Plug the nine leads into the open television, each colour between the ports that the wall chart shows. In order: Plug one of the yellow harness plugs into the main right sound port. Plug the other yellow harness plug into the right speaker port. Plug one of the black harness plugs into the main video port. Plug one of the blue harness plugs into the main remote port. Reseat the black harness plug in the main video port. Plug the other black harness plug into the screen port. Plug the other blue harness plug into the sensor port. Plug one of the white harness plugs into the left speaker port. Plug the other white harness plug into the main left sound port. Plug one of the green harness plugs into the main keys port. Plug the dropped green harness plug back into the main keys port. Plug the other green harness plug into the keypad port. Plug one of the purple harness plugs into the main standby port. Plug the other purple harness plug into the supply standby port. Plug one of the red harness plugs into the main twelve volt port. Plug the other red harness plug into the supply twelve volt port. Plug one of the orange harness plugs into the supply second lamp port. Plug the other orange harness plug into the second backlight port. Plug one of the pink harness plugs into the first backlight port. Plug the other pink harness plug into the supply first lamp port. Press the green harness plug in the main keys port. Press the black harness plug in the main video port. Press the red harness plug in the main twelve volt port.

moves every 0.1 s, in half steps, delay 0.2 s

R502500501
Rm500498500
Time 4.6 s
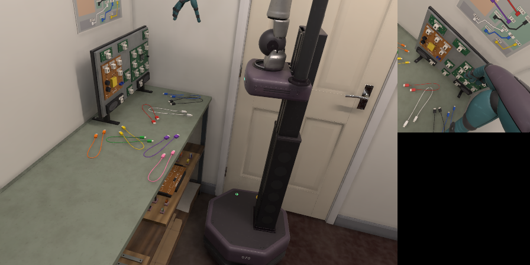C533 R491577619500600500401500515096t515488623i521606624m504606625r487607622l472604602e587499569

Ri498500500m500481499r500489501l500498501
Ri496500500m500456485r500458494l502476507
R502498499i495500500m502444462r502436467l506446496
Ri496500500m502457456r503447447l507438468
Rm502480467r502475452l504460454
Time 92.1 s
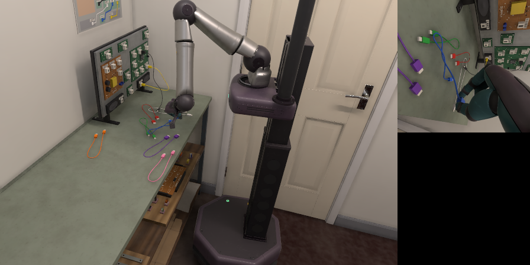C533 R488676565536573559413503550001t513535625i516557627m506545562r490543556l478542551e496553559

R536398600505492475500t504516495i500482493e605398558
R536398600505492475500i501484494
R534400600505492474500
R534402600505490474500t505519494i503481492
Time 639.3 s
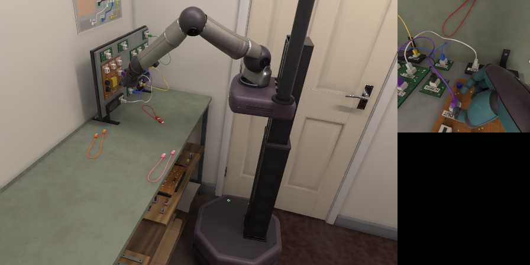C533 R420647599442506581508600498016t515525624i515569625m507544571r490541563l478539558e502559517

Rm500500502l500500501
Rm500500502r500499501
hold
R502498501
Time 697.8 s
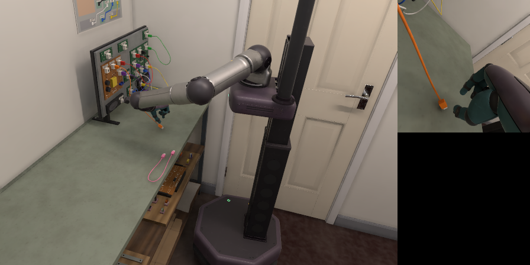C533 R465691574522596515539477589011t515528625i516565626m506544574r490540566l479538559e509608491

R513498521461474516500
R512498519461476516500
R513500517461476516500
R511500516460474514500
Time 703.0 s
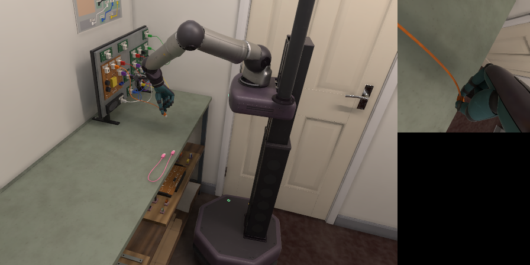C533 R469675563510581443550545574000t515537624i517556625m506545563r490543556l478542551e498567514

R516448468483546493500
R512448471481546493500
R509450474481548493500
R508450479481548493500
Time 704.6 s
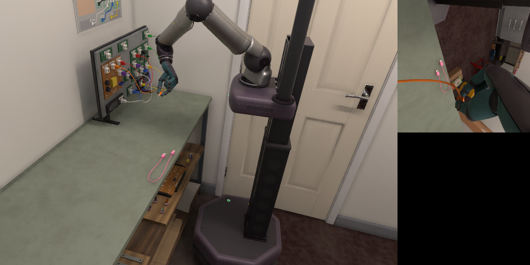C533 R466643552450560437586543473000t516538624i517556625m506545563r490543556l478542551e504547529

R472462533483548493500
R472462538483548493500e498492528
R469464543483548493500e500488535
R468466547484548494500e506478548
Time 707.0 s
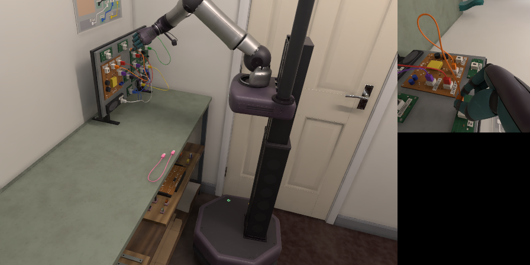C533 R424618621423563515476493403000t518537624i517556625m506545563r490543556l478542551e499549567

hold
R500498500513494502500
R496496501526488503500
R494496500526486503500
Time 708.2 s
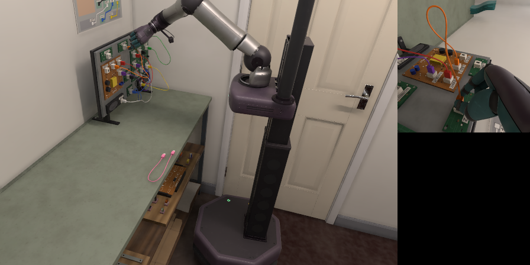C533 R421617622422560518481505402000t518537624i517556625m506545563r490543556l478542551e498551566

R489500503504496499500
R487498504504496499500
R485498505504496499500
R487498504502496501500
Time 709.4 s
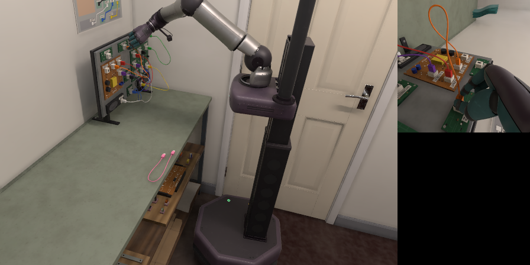C533 R419617622423561517484508402000t518538624i517556625m506545563r490543556l478542551e497552567

hold
R488500502
hold
hold
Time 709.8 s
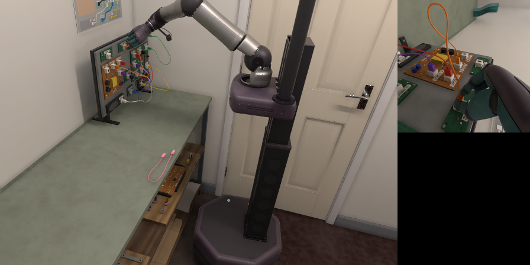C533 R419617623423562517484508402000t519538624i517556625m506545563r490543556l478542551e497552567

R488500502
Rt497524489i504473486
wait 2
R496500501
R502498501
R504498501
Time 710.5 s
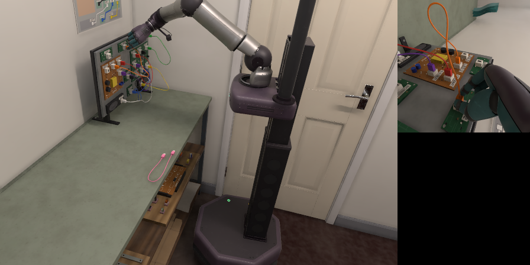C533 R419617623423562517484508402000t518538624i517556625m506545563r490543556l478542551e497553567

Rt497519493i502479491
R500498500t500506498i501493497
Rt501499500i500501500
Rt501497500i499503500
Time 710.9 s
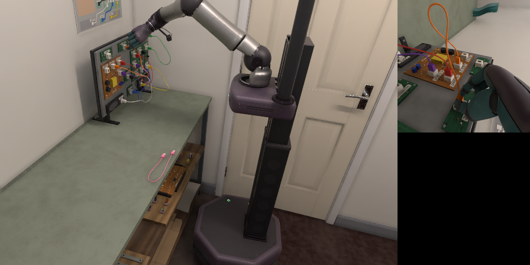C533 R419617623423561517484508402000t518537624i520556626m506545563r490543556l478542551e498552567

Rt500495500i499504500
Rt498492500i498508500m500499505r500499502l501498502
R504498499t497493500i497507499m500498507r500498506l501497503
R510494497t498496500i498504500m500498507r500500505l500499504
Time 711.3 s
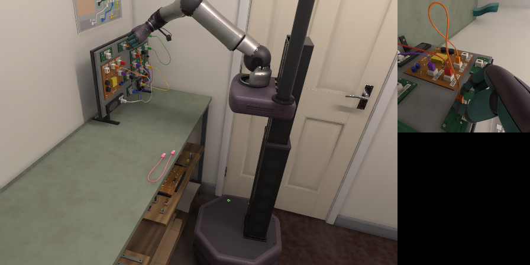C533 R419617623423561517484508402006t518532624i518561626m506545564r490542557l478541551e497552567

R518488497t498499500r500499503l500499503
R531478493m500499503r500500502l500500502
R547468490m500500502r500500502l500500502
R559460487m500500502r500500503
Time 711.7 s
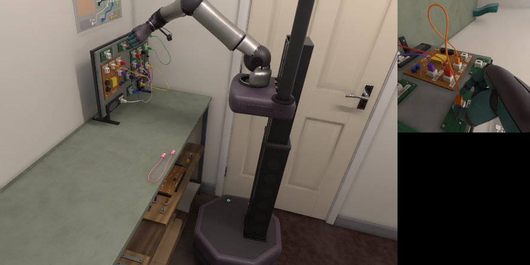C533 R421616622423561517484508402011t515528624i516566626m506543571r490541562l478539556e498550566

R563460487m500500502l501500502
R547470490m500501502r500500502l501500502
Rr500500502
Rm500501501r500499501l500500502
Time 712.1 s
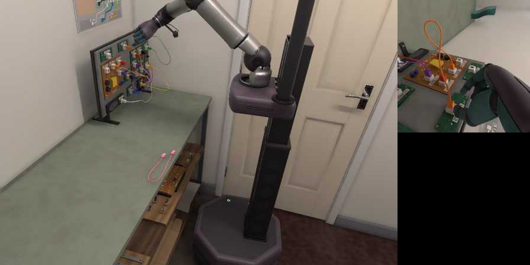C533 R430610620423561518484508402011t515528624i516566626m506543573r490541565l479539558e503544562

Rr500499501
hold
hold
hold
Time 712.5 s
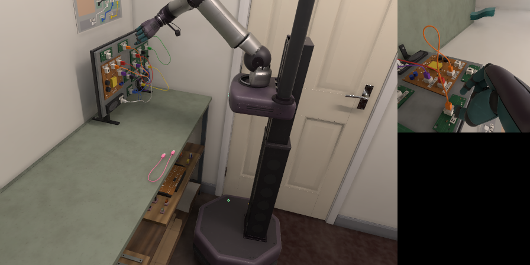C533 R431609620423561517484508402011t515528624i516566626m506544574r490540566l479539560e504543562

R520504482499502498500t500498500i499501499
R539508461497506497500
R551510435493516490500e528464433
R556510416487526483500i500501500
R552514409483534478500
R547518407480538477500
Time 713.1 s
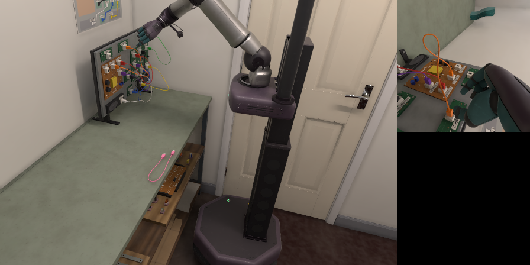C533 R436611614426564520479506402014t515526624i515566625m506544574r490540566l479539560e507538554

R544522410480540477500
R543526412481542479500
R541532415483542478500
R541536415483542478500e559480426
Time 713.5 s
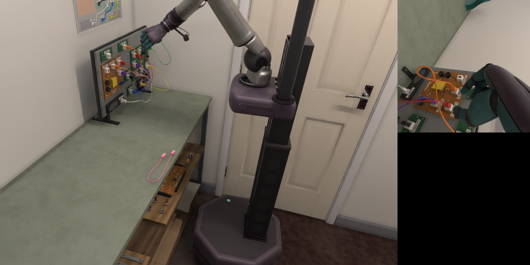C533 R444614599439575527460500408014t515526624i515566625m506544574r490540566l479539560e517531540

R540542417485542477500
R540546417485542479500
R538550418487544479500
R541552419490544480500
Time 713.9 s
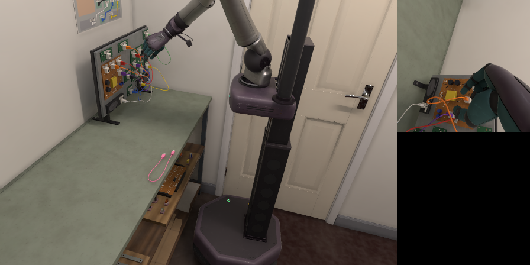C533 R450621585456584532439498421014t515526624i515566625m506544574r490540566l479539560e526528528

R541558419492546479500
R541562421492546481500
R539568422495548483500e538520426
R541572421498546486500e533528423
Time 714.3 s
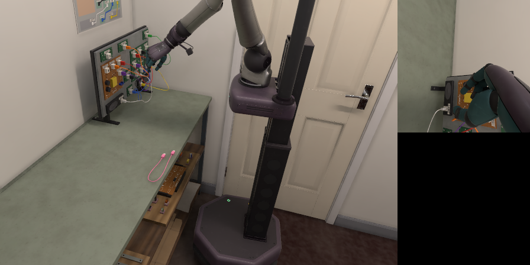C533 R457630572475590535421502438014t515526624i515566625m506544574r490540566l479539560e534528518

R541576421502548487500e533534421
R541580421503548489500e530536426
R542584423505548490500e526540432
R542588425508548493500e518536447
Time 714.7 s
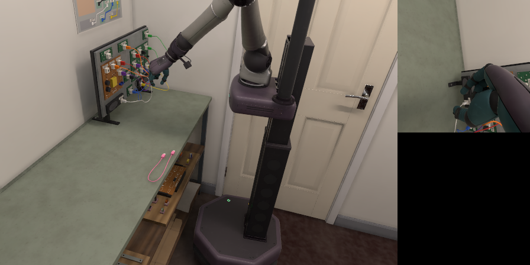C533 R464642559492592538408509461014t515526624i515566625m506544574r490540566l479539560e539533506

R542592425513548496500e501526468
R540596423516546499500e480518487
R538598424520544503500e467532481
R536600425521542506500e463556461
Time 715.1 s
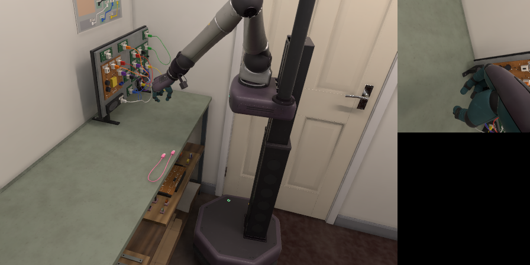C533 R470656547507590543402514488014t515526624i515566625m506544574r490540566l479539560e540538499

R535604423524542510500e472584435
R535608423527540513500e480608420
R535612421530536516500
R532610424529530519500
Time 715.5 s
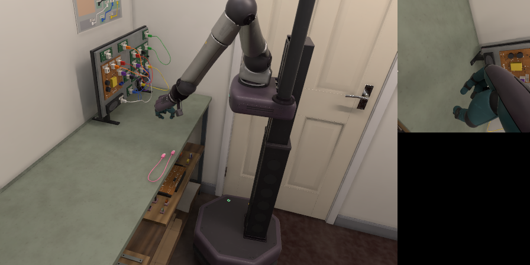C533 R476673534515585551401510513014t515526624i515566625m506544574r490540566l479539560e535549491

R531598430524520516500
R527580444514512511500
R521552465
R511526482
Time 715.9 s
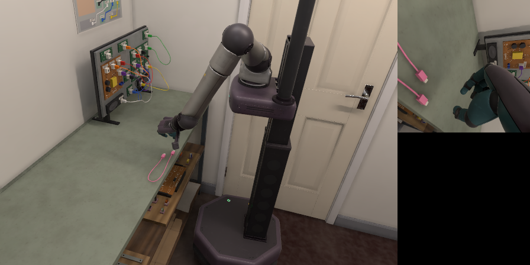C533 R481689522517578561404498529014t515526624i515566625m506544574r490540566l479539560e536569479

hold
R502500499500500500500
hold
hold
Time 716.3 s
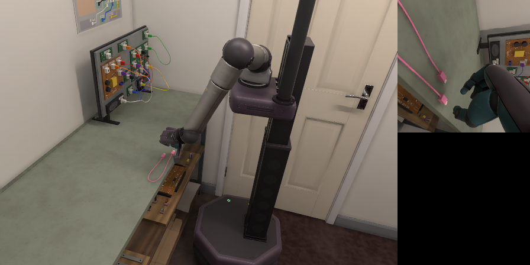C533 R482694519517577562405496531014t515526624i515566625m506544574r490540566l479539560e536573477

R500514500510498497500t500503500i500499500
R501530498522498496500t501507499i501495499m500500498r500500498l500500498
R503544495531498493500t500502500i500499500m499500500r499500500l501500500
R503548495533498492500t500498501i500502501m500500501
R503546497525498493500t499496501i499503501r500500501l500500501
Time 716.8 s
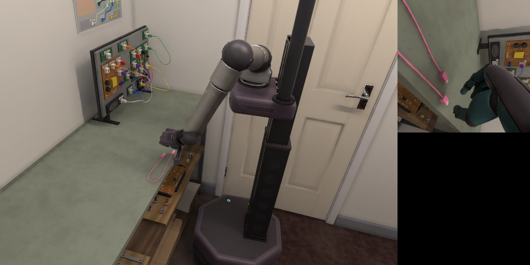C533 R482697518518572567405496530009t516530624i516564624m506544573r490540565l479539559e535579476

R502540501t500503500i500497500
R503526503t500506500i500495500
R503514503
Rt500505500i500496500
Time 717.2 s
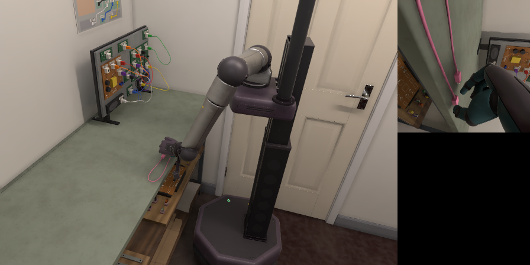C533 R483704518520562576404496528010t515529625i516565625m506544575r490540566l478539560e533589475

Rt501505500i500495500
Rt501506500i500495500
Rt502506500i501495500
Rt502505498i501496498m500500499
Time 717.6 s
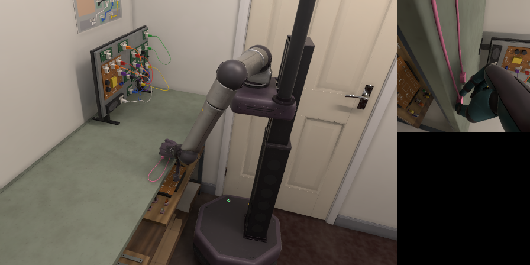C533 R483705518520562576404496528003t513534625i515560626m506544575r490540566l478539560e533590475

Rt503509496i502491496m500500497r500500498l501500498
R501494502t503513495i502487495r500500497
R502484501m500500497l501500497
R502470501i502488496m500500497r500500497
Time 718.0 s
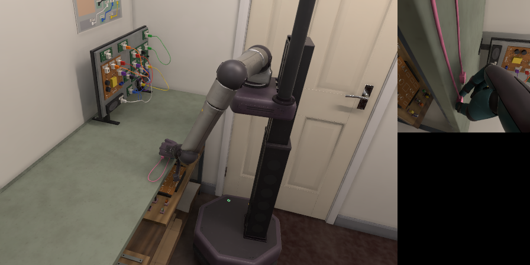C533 R483705518520562576404495528001t514536624i516559625m506544573r490540565l479539559e533590475

R502460501t501508498i501492498m500500497r500500497l501500497
R501466502t501505499i501495499m500500497r500500497
Rm500500497r500500497l500500498
Rm500500497r500501498l500501499
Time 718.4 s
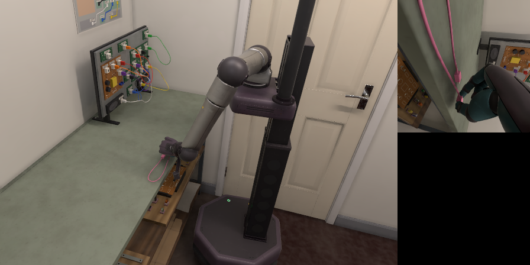C533 R483701518520562576404496528001t514536624i516559625m507544569r490540562l479539556e534585475

hold
R502498501
R502498501
R494488508t501510497i501491497r499501499l500501499
R480468518t501512496i501488496m500500498
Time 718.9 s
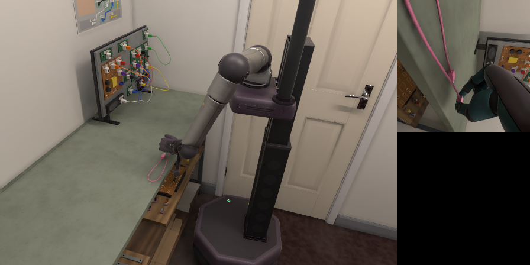C533 R483699518520562576404496528001t514535625i516559626m507544566r491540559l479540554e534584475

R460444535503494495500i502488496m500501498r500501498l500501498e477456521
R442424549509488487500t502513496i502487496m500501498r500501498
R428412559512480478500m500501498l500500498
R418408566517476472500
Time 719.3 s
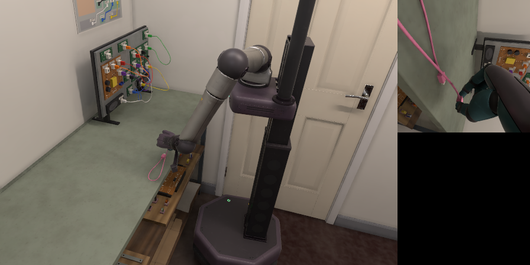C533 R477692522519561577403498526001t514536624i516559626m507545564r490542558l479541552e532578478

R414408569517474468500t502516495i503485494r500501499
R414412569519472467500t502519494i503482493
R417414571521472465500t503521492i504480491
R419418570521470465500t504524490i504478490
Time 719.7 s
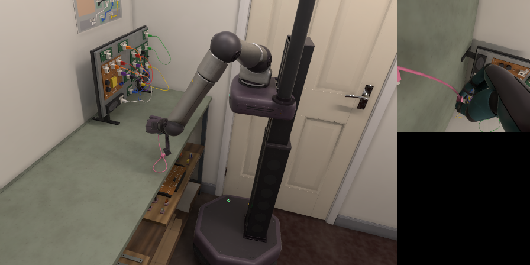C533 R464677533517550585402512513001t513536624i516558625m507545563r490542556l478541551e524567486

R420420568521470465500t504526489i504476489
R422422567519470465500t506527489i502475488
R423426565519470465500l500501500
R425428564519470465500t508527488
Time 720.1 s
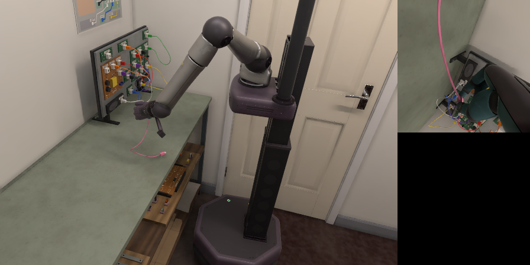C533 R450664544512537592405532499000t511536624i516557625m507545563r490543556l478541551e518559495

R429430563521470465500
R433430562521470465500
R434432559521470465500
R436434559521468465500
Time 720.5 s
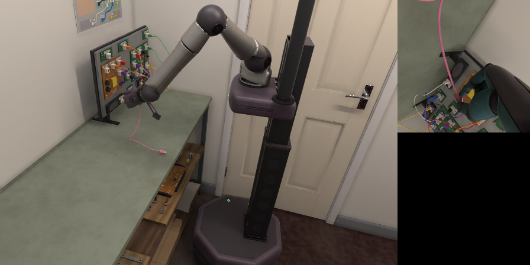C533 R437652554502525597415551489000t512537624i516558625m507545563r490543556l478542551e513553505

R440436558519468465500
R444438556519468465500
R448440555519470465500
R451440552521470465500
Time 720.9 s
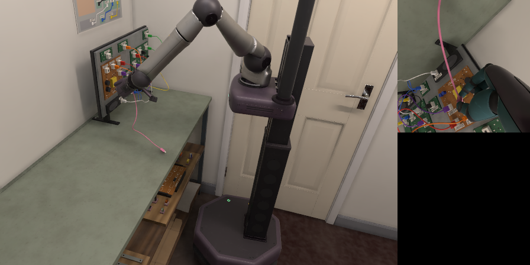C533 R427642564489515598429568482000t512537624i516558625m507545563r490543556l478542551e510548516

R454444549521470465500
R458444548521470465500
R466448546521470465500
R471450542519470465500t508524490i504477490
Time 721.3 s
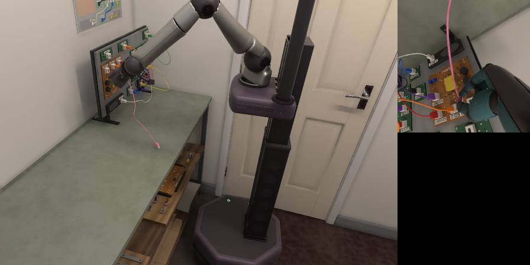C533 R418632571475508597448583480000t512537624i516558625m507545563r490543556l478542551e508544525

R478454538519470465500t507522491i503479491
R485456534519470465500t506515495i502487495m500500499r499501499
R494462529519472465500t504512496i499488495
R502468522519474467500t506511497i493487494
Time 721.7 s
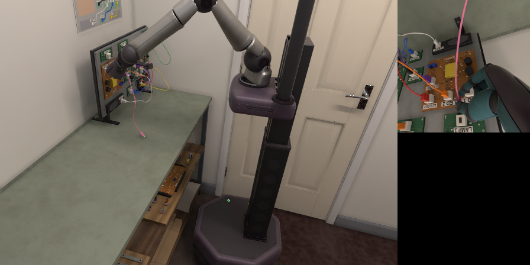C533 R413625577460504592468593482000t514538624i525557626m507545563r490543556l478542551e509540533

R509474516516476470500t506511497i498486495
R514480512515478475500
R515482508512480478500t501513496i501488496m500500501
R516486506511484480500
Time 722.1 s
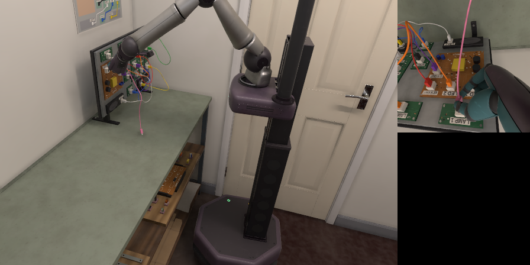C533 R413620580448503586487599489001t518536625i516558625m507545562r489543556l478542551e511537538

R510490505510488484500
R500494506507492488500
R493496506504494493500
Rt499513496i502488496
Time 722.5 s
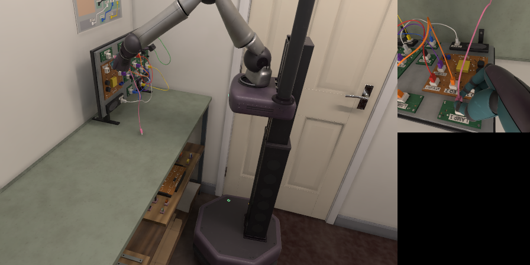C533 R414618581442504581498600494001t517536625i516559626m507545563r489543556l478542551e512535540

hold
hold
hold
R501498504507500494500
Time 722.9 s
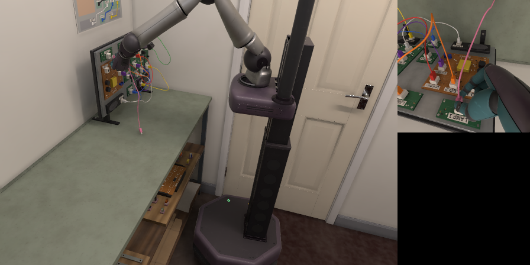C533 R413618581441504580500600494001t516536625i516559626m507545563r489543556l478542551e512535541

R499498504512500486500
R497498503517500478500
R497498503517502478500
R499498502512502484500
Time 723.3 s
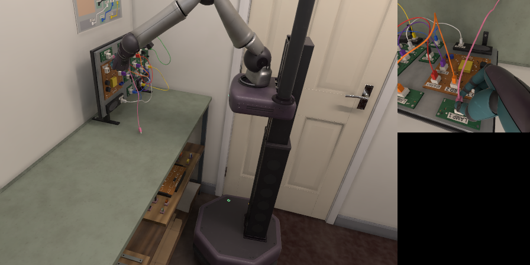C533 R412618581441504581506600500001t516536625i516559626m507545563r489543556l478542551e510537540

R501498504508500491500
hold
Rt499513496i502487495
hold
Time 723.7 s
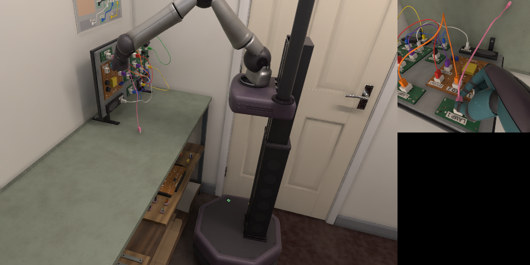C533 R412618581441503581513599505001t516536625i516559626m507545563r489543556l478542551e508539540

hold
R501500502497500505500
R501500502494500508500
R497500503494500508500
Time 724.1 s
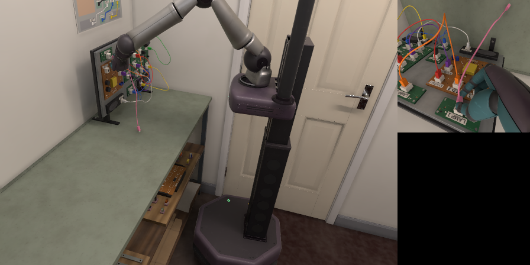C533 R412618581441503581512599505001t513536625i516558625m507545563r489543556l478542551e508539540

R495500504
R495500506
R493500504
R493498506t503513496
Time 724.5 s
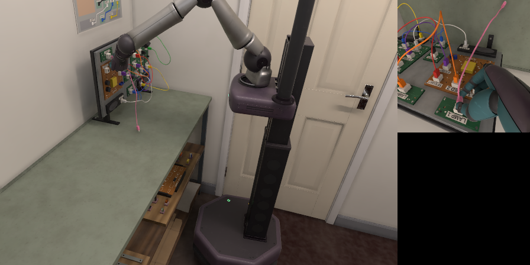C533 R411618582441503581509600503001t513536625i516558625m507545563r489543556l478542551e508539540

R493496506501500498500
R492496507501500496500t503516495i503485495
R488496508502500493500t502519493i503483494
R486498508t502522491i503481492
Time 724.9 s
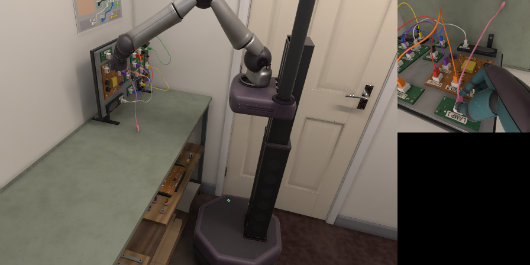C533 R410618582441504581510599503001t514535625i516558625m507545563r489543556l478542551e507540541

R484498511503498495500t502524490i503478490
Rt503526489i505476489
Rt502527488i505475488
hold
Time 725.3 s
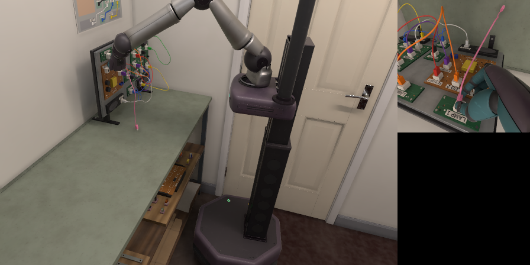C533 R409618582441505581513599504000t515536624i517557625m507545563r489543556l478542551e506541541

hold
R497498505497498503500
R501498502494498508500
R502500501497498509500
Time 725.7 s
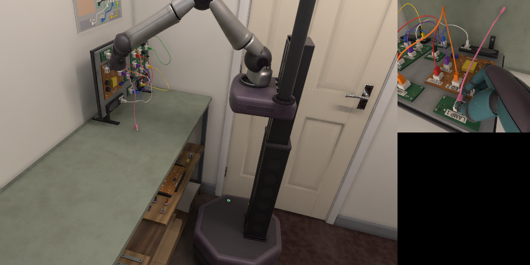C533 R409618582441505581513599504000t515536624i516557625m507545563r489543556l478542551e506541542

R504500501498500507500
R502498501499498504500
R497496505498496501500
R496496507492492500500
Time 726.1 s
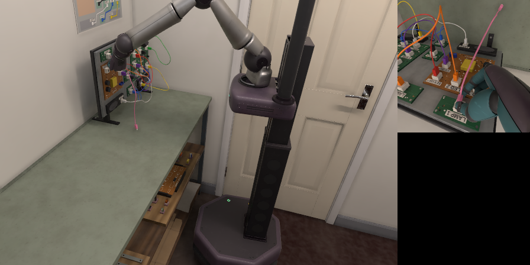C533 R409619582441504580510600502000t514536624i516557625m507545563r489543556l478542551e507540541

R493496511487492500500
R491496511491492498500
R490496509501494496500
R488498510509496495500
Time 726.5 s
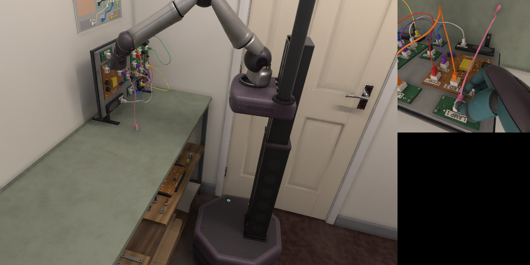C533 R409618582438508578510599498000t514536624i516557625m507545563r489543556l478542551e508538544

R486498510513498494500
R486498510508498498500
R486498510498498501500
hold
